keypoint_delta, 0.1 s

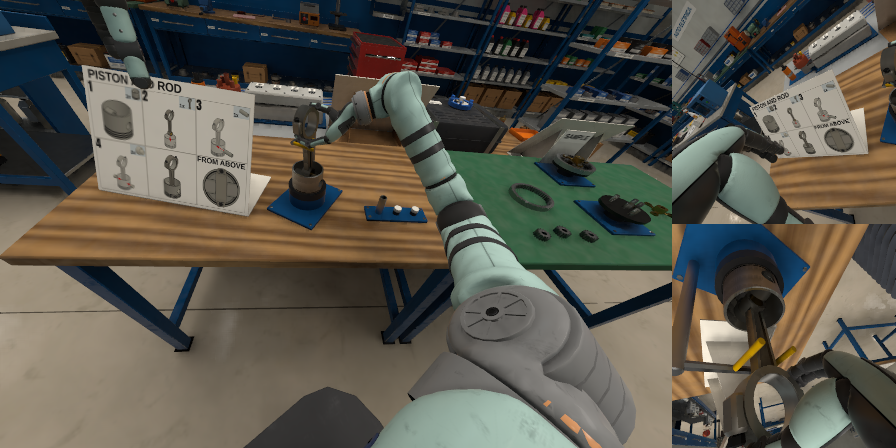R -41 220 523, -88 4 47, -31 71 -64, 64, tips 13 2 105, 18 80 105, 3 79 105. L -178 65 246, 0 100 0, 60 0 -80, 81, tips 13 10 103, 18 -89 104, 3 -90 105. Base. Camera 463, 8 72 68, 99 -11 0

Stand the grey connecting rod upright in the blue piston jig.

R502505499496508490504487509t499531496i500477500m498491500 L500500500500500499500500499 B500500500
